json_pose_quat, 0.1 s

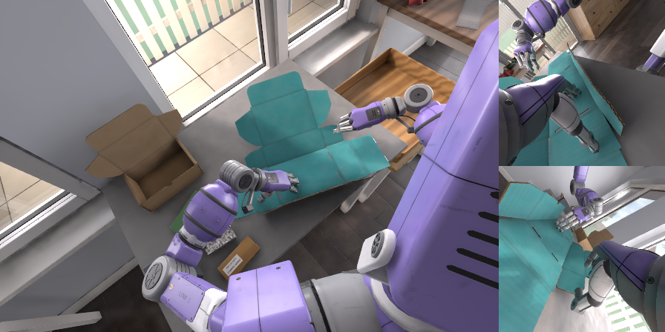R 547 -162 55, 38 44 -82, -19 90 40, 31, tips 16 15 108, 16 79 108, 6 44 74, -10 40 66. L 401 104 19, 2 4 -100, -4 100 4, 96, tips 15 12 123, 21 -106 124, 4 -106 125, -13 -107 122. Base. Camera 129 151 795, 46 2 -89, -23 -96 -14
{"right": {"position": [0.547, -0.162, 0.055], "rotation": [0.210, -0.054, 0.951, 0.220], "gripper": 0.031, "thumb": [0.016, 0.015, 0.108], "index": [0.016, 0.079, 0.108], "middle": [0.006, 0.044, 0.074], "ring": [-0.010, 0.040, 0.066]}, "left": {"position": [0.401, 0.104, 0.019], "rotation": [0.009, -0.022, 1.000, 0.019], "gripper": 0.096, "thumb": [0.015, 0.012, 0.123], "index": [0.021, -0.106, 0.124], "middle": [0.004, -0.106, 0.125], "ring": [-0.013, -0.107, 0.122]}, "base": [0.000, 0.000, 0.000]}

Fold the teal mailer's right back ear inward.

{"right": {"position": [0.547, -0.162, 0.045], "rotation": [0.211, -0.053, 0.951, 0.219], "gripper": 0.032}, "left": {"position": [0.400, 0.108, 0.009], "rotation": [0.001, -0.022, 0.999, 0.043], "middle": [0.004, -0.099, 0.128]}}
